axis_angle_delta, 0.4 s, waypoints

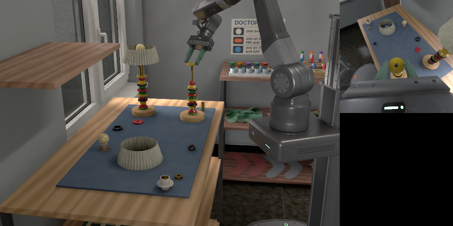R 320 -406 277, 55 45 -70, 63 -78 0, 45. Base. Camera 838 1338 699, -22 -91 -34, -97 24 -2

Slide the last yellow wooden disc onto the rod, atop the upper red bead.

position: -0.1 0.0 -4.8; rotation: 0.12 0.97 -0.21 0.1; gripper: 4.0
base: 0.0 0.0 0.0
